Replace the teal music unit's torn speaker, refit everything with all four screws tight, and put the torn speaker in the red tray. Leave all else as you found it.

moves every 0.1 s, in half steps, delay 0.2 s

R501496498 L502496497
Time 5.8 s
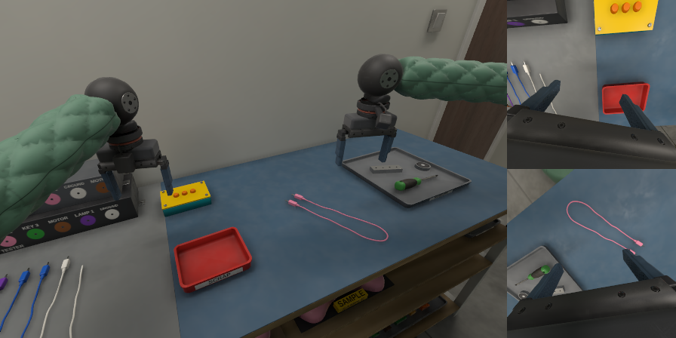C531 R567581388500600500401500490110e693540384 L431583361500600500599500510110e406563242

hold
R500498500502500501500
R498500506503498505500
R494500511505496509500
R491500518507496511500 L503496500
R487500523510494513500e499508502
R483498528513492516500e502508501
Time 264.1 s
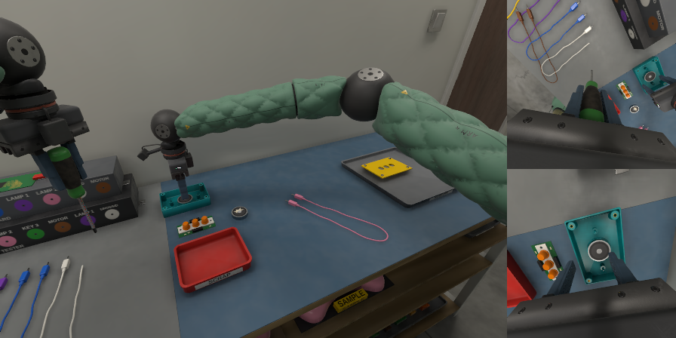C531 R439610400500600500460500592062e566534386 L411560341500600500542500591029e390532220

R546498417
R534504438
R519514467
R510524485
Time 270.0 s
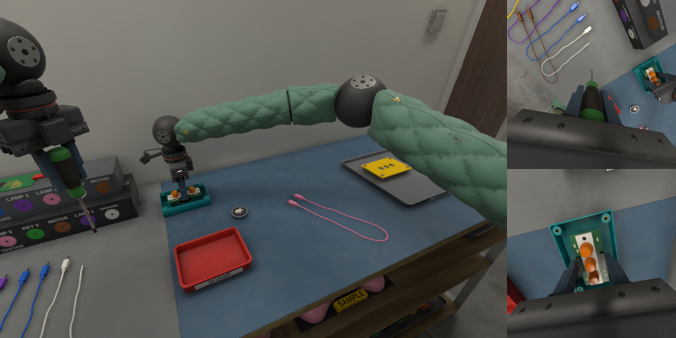C531 R437615405500600500460500592049e562538386 L411560341500600500542500591029e390532220

R501498498
R501502498
R504506498
R504506498
R503506500
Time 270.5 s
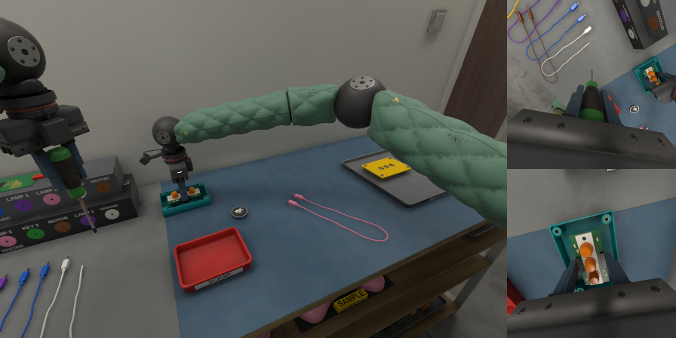C531 R437616404500600499460501592049e562539386 L411560341500600500542500591029e390532220

R503504500
R503504500
R503506500
R503504500
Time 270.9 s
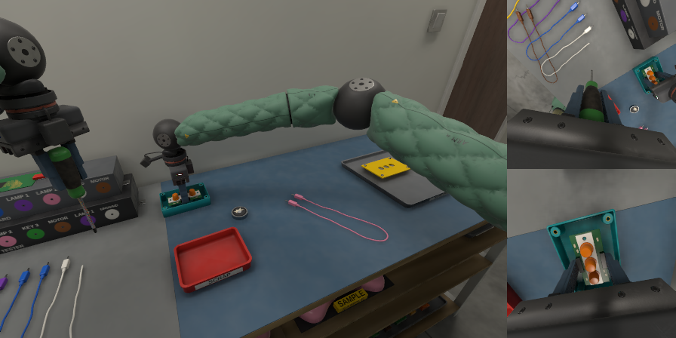C531 R437618404500600499460501592049e562540386 L411560341500600500542500591029e390532220

hold
R503496500
hold
hold
hold
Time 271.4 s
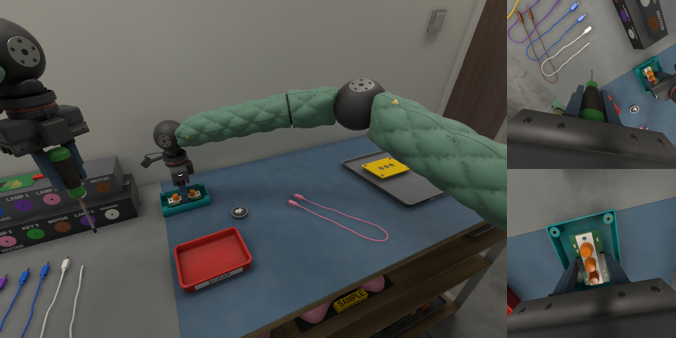C531 R437618404500600499460501592049e561540386 L411560341500600500542500591029e390532220

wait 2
R503496500502500501507
hold
R503498500500500500510
hold
R501496498500500500503
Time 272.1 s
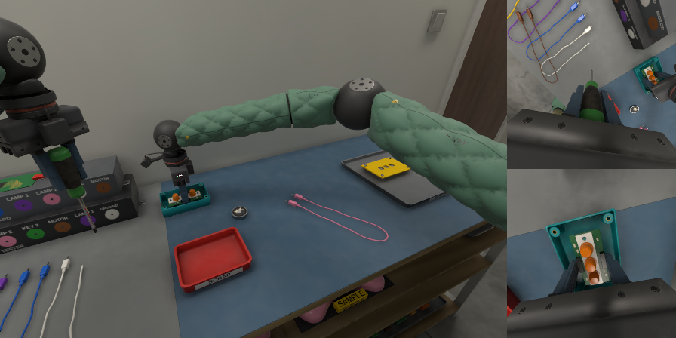C531 R437618405500600500460500592049e562540386 L411560341500600500542500591029e390532220

hold
hold
hold
hold
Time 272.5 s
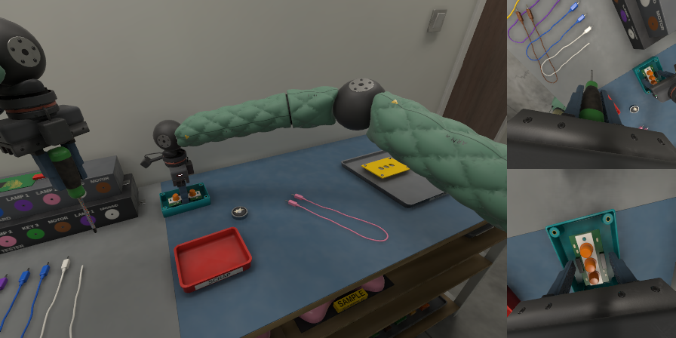C531 R437618405500600500460500592062e561540386 L411560341500600500542500591029e390532220

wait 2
R503470500
R506440499500500500540
R517422501500500500540
R533430503500500500540
R560448512500500500523
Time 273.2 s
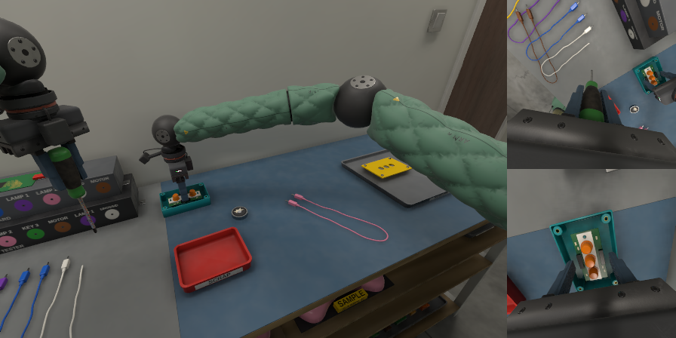C531 R437612405500600500460500592066e562537386 L411560341500600500542500591029e390532220

R586470517
R609488523e586492530
R621494525e597492529
R630496527e606496528
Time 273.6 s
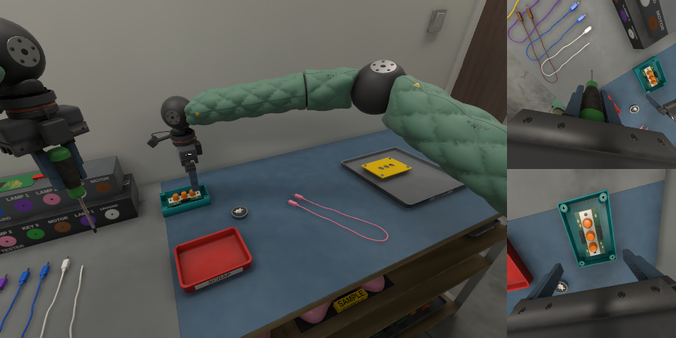C531 R448602407500600500460500592110e574531389 L411560341500600500542500591029e390532220

R627498524e604504524
R627496524e605506520
R628498525e606510515
R631498528e607510511
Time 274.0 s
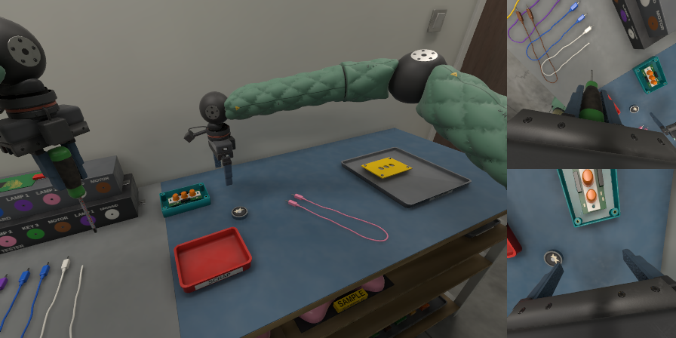C531 R473602412500600500460500592110e599527395 L411560341500600500542500591029e390532219

R628496525e605514507
R627496524e604514501
R630496527e605516497
R627496524e600518493
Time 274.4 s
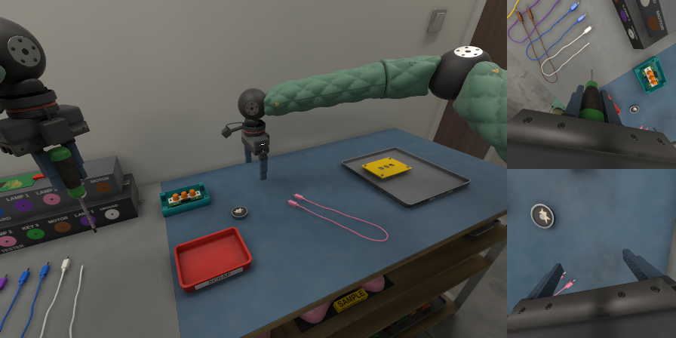C531 R500602418500600500460500592110e624527397 L411560341500600500542500591029e390532219

R628498525e601522489
R628498525e599524485
R627498527e597526480
R628498525e596526476
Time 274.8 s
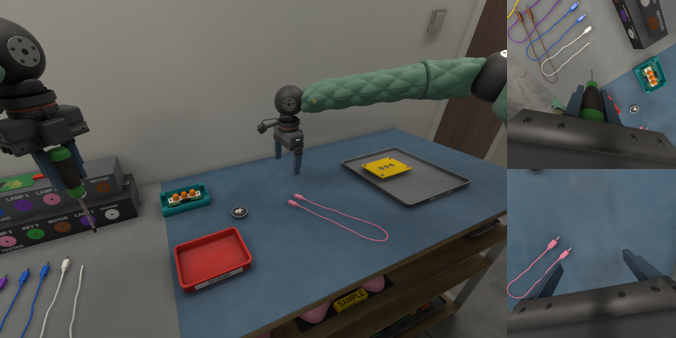C531 R526602424500600500460500592110e649530394 L411560341500600500542500591029e390532219

R628498525e594528472
R627496524e591530470
R628498525e587534467
R627496524e584536465
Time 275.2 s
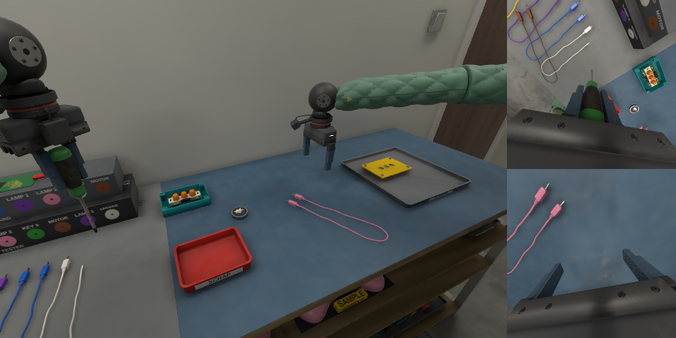C531 R552602430500600500460500592110e672535388 L412560341500600500542500591029e390533219

R627498524e578536463
R627496524e575536460
R627496524e572538458
R627496524e568538457
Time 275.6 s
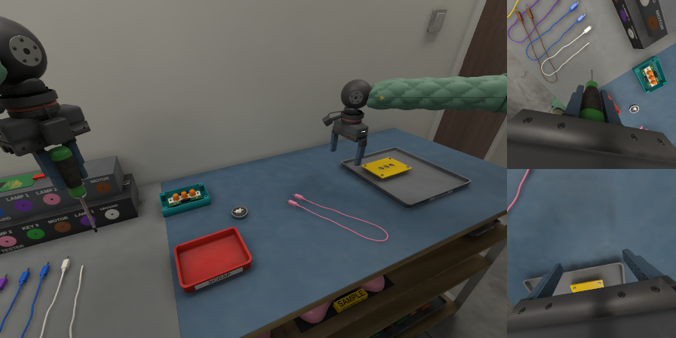C531 R579602435500600500460500592110e693542380 L412560341500600500542500591029e390532220

R624498524e558536459
R619496524
R613498521
R592500517
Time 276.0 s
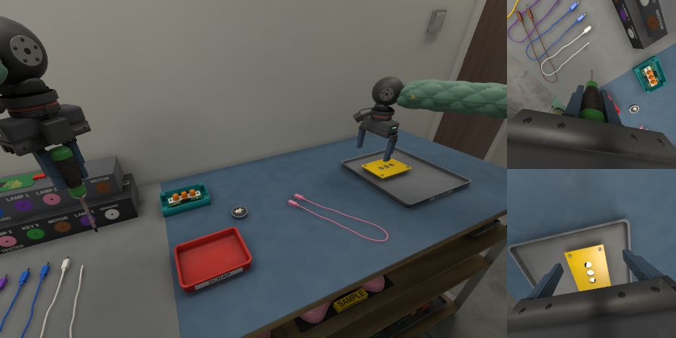C531 R605602441500600500460500592110e710551369 L412560341500600500542500591029e390533220

R568510511
R537524504
R514534501
R503524500
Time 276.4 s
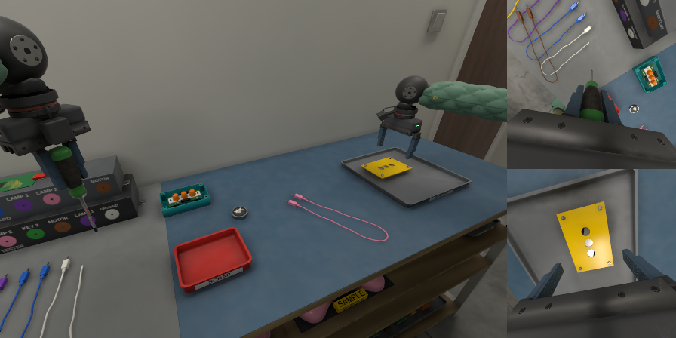C531 R625603445500600500460500592110e719559361 L412559341500600500542500591029e390533220

hold
hold
hold
hold
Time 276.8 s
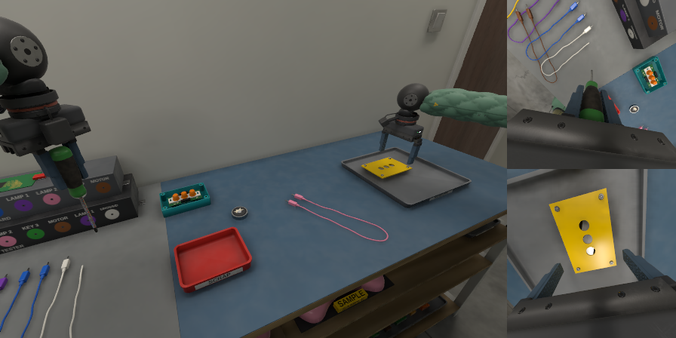C531 R627609446500600500460500592110e720561360 L412560341500600500542500591029e390533220

hold
R498496496
R495496496
hold
hold
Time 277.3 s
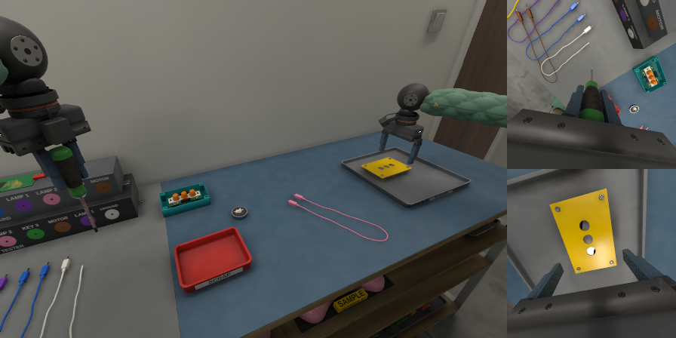C531 R627608446500600500460500592110e720561360 L412560341500600500542500591029e390533220

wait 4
R500514497
R500534497
R501544496
R500540497
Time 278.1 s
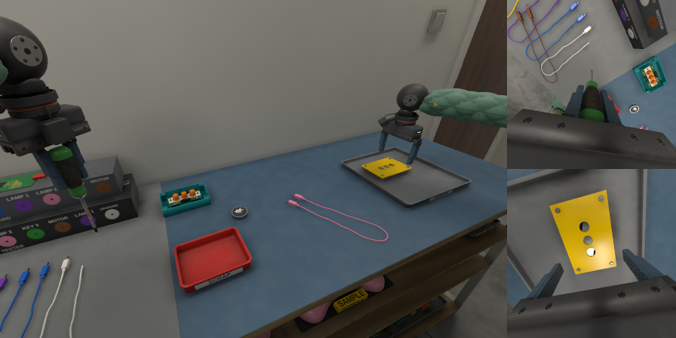C531 R627610446500600500460500592110e720561360 L412560341500600500542500591029e390533220

R500522497e490490510
Re490488510
hold
hold
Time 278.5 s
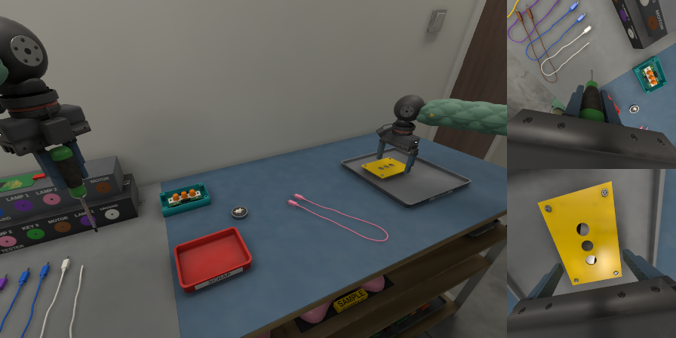C531 R627618446500600500460500592110e721562360 L412560341500600500542500591029e390533220

hold
hold
hold
R501496498
hold
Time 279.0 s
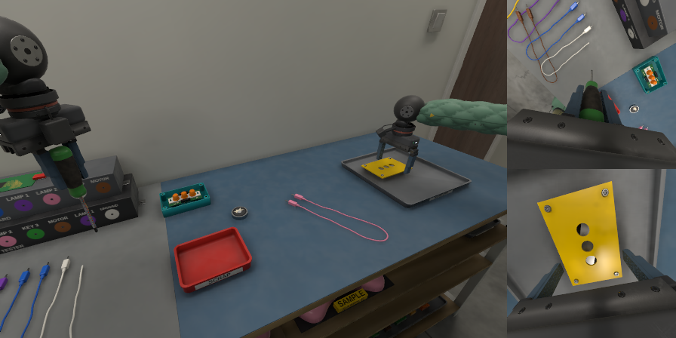C531 R627618446500600500460500592110e721562360 L412560341500600500542500591029e390533220

hold
hold
R500496497500498500480
hold
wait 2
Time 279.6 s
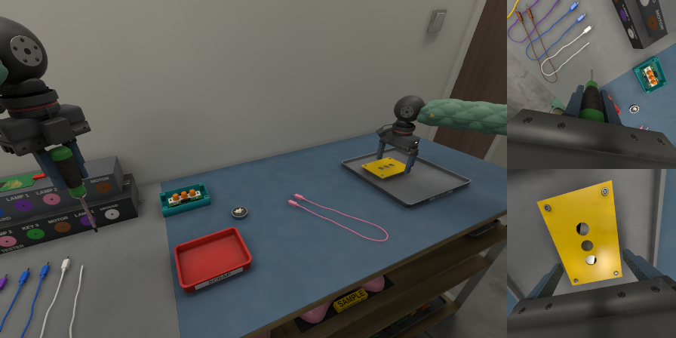C531 R627618446500600500460500592110e721562360 L412560341500600500542500591029e390533220

hold
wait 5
R498472496
R495448496
R487428494
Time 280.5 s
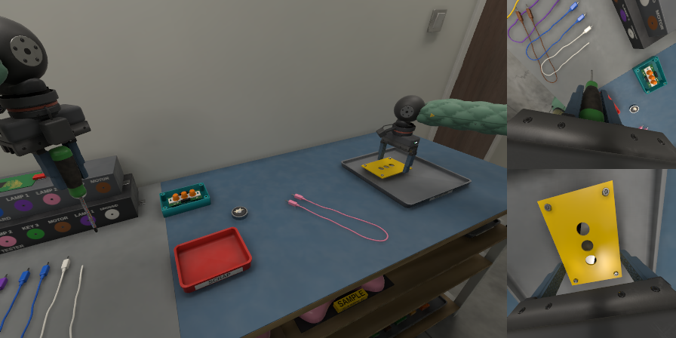C531 R627618446500600500459500591099e721562360 L412560341500600500542500591029e390533220

R473424492
R452436487
R431454484
R408472480e445454546
